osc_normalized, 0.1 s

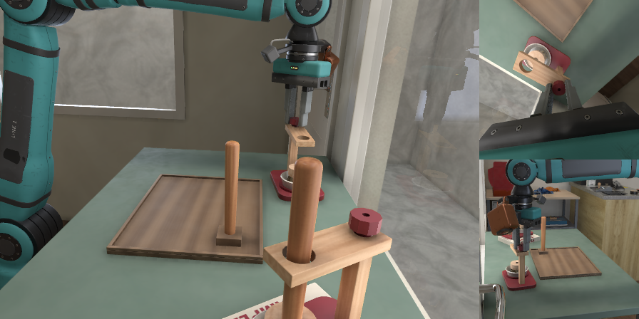R 745 -3 140, 0 0 -100, -81 59 0, 24. Camera 695 -722 299, -9 94 -34, 99 11 4

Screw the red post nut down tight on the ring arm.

[0.000, 0.000, 0.000, 0.000, 0.000, 0.000, 0.30]
